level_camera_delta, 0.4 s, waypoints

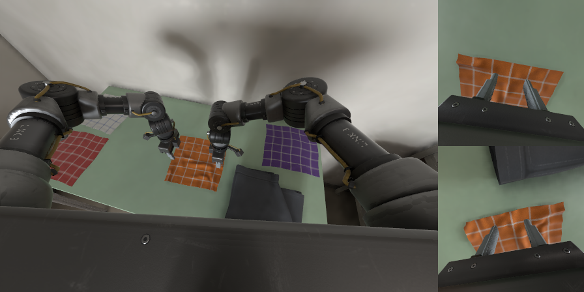R 5 656 331, 0 100 0, -20 0 -98, 55. L -218 655 377, 0 100 0, 21 0 98, 55. Base. Head 3 58. Camera 1516, 0 85 53, 100 0 0

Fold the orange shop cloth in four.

R496535499500500499495 L498535500500499500495 B500500500 E499500
